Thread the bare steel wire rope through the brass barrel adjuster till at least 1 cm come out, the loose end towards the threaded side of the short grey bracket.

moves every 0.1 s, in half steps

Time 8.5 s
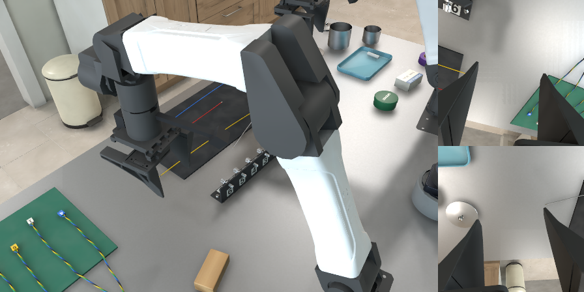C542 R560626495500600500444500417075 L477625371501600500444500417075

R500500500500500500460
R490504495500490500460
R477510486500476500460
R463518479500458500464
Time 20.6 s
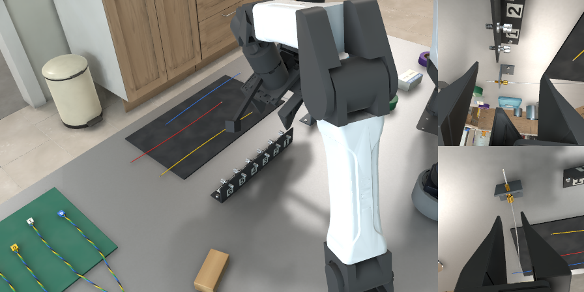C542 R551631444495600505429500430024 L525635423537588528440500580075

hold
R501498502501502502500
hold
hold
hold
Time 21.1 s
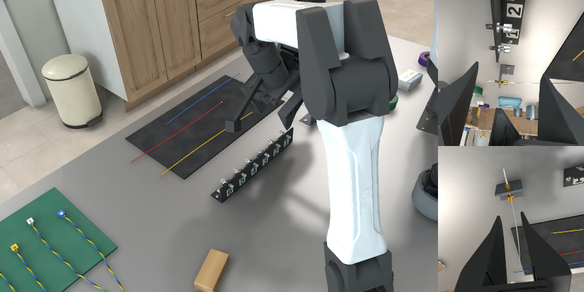C542 R551630444495600506428500430024 L525635423537588528440500580075

hold
hold
hold
hold
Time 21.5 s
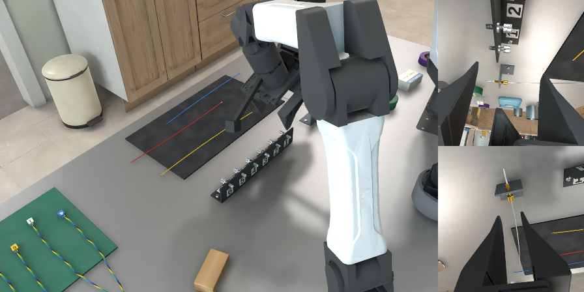C542 R551630444495600506428500430024 L525635423537588528440500580075

hold
hold
hold
hold
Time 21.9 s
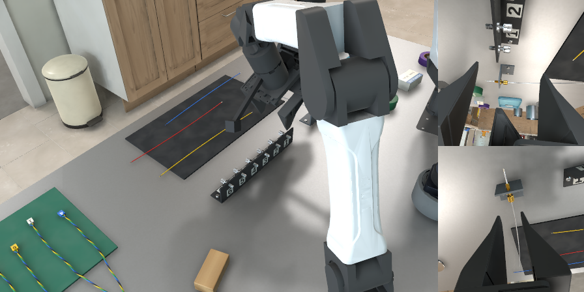C542 R551630444495600506428500430024 L525635423537588528440500580075

done
